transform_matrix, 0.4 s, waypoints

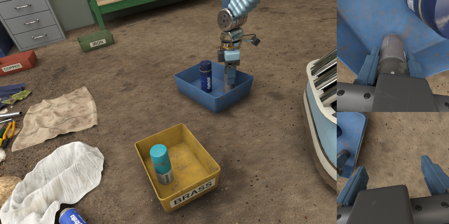R 539 -406 262, 0 0 -100, 0 -100 0, 94. L 497 -188 74, 0 0 -100, 27 -96 0, 44. Camera 423 534 484, 36 -71 -61, -93 -34 -15
right matrix: 1.000 0.001 -0.001 0.539 0.001 -1.000 0.000 -0.406 -0.001 0.000 -1.000 0.262; gripper: 0.094
left matrix: 0.961 0.275 0.002 0.497 0.275 -0.961 -0.003 -0.188 0.001 0.004 -1.000 0.074; gripper: 0.044

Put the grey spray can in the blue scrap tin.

right matrix: 1.000 0.001 -0.001 0.539 0.001 -1.000 -0.001 -0.406 -0.001 0.001 -1.000 0.262
left matrix: 0.962 0.273 0.004 0.497 0.273 -0.962 -0.005 -0.187 0.002 0.006 -1.000 0.065; gripper: 0.038
